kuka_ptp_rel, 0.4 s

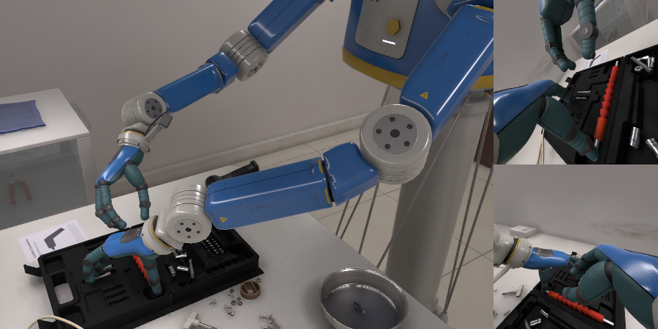R joints 42 17 -36 59 66 -39 17, 673 30 124, -14 63 -76, 98 21 0, 30, tips 15 24 124, 21 69 125, 4 69 125. L joints 44 22 -47 49 59 -26 -13, 708 92 37, 15 -10 -98, -83 53 -17, 96, tips 14 14 122, 21 -104 125, 4 -106 125. Torso joints 697. Base. Camera 758 751 620, -35 -80 -48, -91 40 0

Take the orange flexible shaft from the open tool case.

R: PTP_REL {A1 -0.04, A2 0.03, A3 0.00, A4 0.08, A5 -0.02, A6 0.00, A7 0.03}
R: GRIP(29.6)
L: PTP_REL {A1 -0.04, A2 1.49, A3 0.58, A4 4.76, A5 -4.30, A6 -2.89, A7 5.31}
